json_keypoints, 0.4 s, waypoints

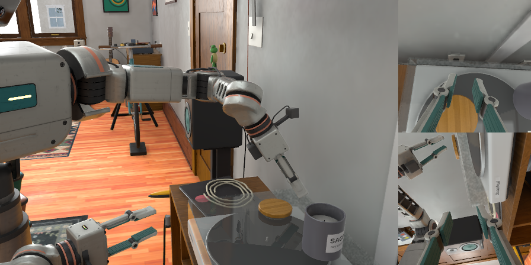R 409 214 137, 13 99 0, 0 0 -100, 45. L 634 511 196, 38 39 -84, 71 -70 0, 30. Camera 1008 -253 601, -65 70 -31, 74 68 -1
{"right": {"points": [394.3, 94.7, 136.8, 409.3, 213.9, 168.8, 409.4, 213.7, 104.2]}, "left": {"points": [587.6, 464.5, 296.4, 651.5, 493.5, 195.8, 615.7, 528.5, 195.7]}}

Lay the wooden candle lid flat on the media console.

{"right": {"points": [394.3, 94.8, 136.4, 409.3, 213.9, 168.4, 409.4, 213.7, 103.9]}, "left": {"points": [585.0, 463.4, 255.5, 647.9, 491.9, 154.2, 612.4, 527.2, 154.5]}}
